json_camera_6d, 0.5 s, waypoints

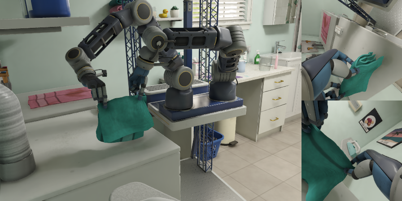R -159 18 780, 24 97 0, 50 -12 -86, 2, tips 14 30 103, 14 51 105, 5 38 53, -8 36 47. L -46 -10 850, -8 99 -13, 51 -7 -86, 3, tips 13 -28 104, 14 -49 104, 6 -38 53, -9 -36 47. Camera 427, -5 -95 -31
{"right": {"position": [-0.159, 0.018, 0.780], "rotation": [0.832, -0.210, 0.514, 0.499, -0.120, -0.858], "gripper": 0.002, "thumb": [0.014, 0.030, 0.103], "index": [0.014, 0.051, 0.105], "middle": [0.005, 0.038, 0.053], "ring": [-0.008, 0.036, 0.047]}, "left": {"position": [-0.046, -0.010, 0.850], "rotation": [0.857, 0.138, 0.496, 0.508, -0.069, -0.859], "gripper": 0.003, "thumb": [0.013, -0.028, 0.104], "index": [0.014, -0.049, 0.104], "middle": [0.006, -0.038, 0.053], "ring": [-0.009, -0.036, 0.047]}}

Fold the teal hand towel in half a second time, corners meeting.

{"right": {"position": [-0.163, 0.038, 0.797], "rotation": [0.832, -0.210, 0.514, 0.499, -0.121, -0.858], "gripper": 0.000, "thumb": [0.014, 0.035, 0.101], "index": [0.015, 0.043, 0.102], "middle": [0.005, 0.038, 0.053], "ring": [-0.008, 0.036, 0.047]}, "left": {"position": [-0.055, 0.004, 0.870], "rotation": [0.857, 0.138, 0.496, 0.508, -0.069, -0.859], "gripper": 0.001, "thumb": [0.013, -0.035, 0.102], "index": [0.015, -0.043, 0.102], "middle": [0.006, -0.038, 0.053], "ring": [-0.009, -0.036, 0.047]}}
